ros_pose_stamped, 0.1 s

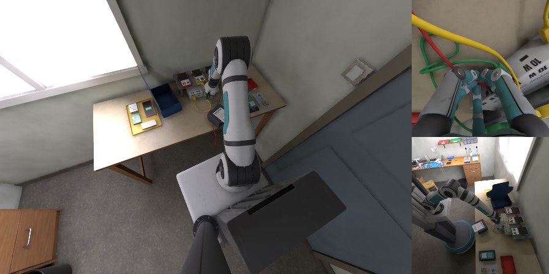R 684 -221 880, 32 -9 -94, 90 -27 33, 14, tips 0 -14 145, 5 -6 141, 13 4 144, -15 7 145, -11 -6 144. Base. Camera -3 157 1666, 42 -21 -89, -44 -90 0
pose: {position: {x: 0.6840, y: -0.2207, z: 0.8801}, orientation: {x: 0.789, y: 0.591, z: 0.104, w: 0.134}}
gripper: {position: 0.0136}
thumb: {thumb_x: 0.0000, thumb_y: -0.0144, thumb_z: 0.1452}
index: {index_x: 0.0055, index_y: -0.0059, index_z: 0.1414}
middle: {middle_x: 0.0126, middle_y: 0.0045, middle_z: 0.1444}
ring: {ring_x: -0.0150, ring_y: 0.0069, ring_z: 0.1451}
little: {little_x: -0.0114, little_y: -0.0059, little_z: 0.1441}
base: {forward: 0.0000, left: 0.0000, turn_left: 0.000}

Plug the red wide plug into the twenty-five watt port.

pose: {position: {x: 0.6971, y: -0.2227, z: 0.8860}, orientation: {x: 0.788, y: 0.590, z: 0.108, w: 0.141}}
gripper: {position: 0.0003}
thumb: {thumb_x: 0.0000, thumb_y: -0.0033, thumb_z: 0.1389}
index: {index_x: -0.0038, index_y: 0.0013, index_z: 0.1348}
middle: {middle_x: -0.0021, middle_y: -0.0026, middle_z: 0.1349}
ring: {ring_x: 0.0016, ring_y: -0.0029, ring_z: 0.1345}
little: {little_x: 0.0037, little_y: 0.0015, little_z: 0.1349}
base: {forward: 0.0001, left: -0.0001, turn_left: 0.000}
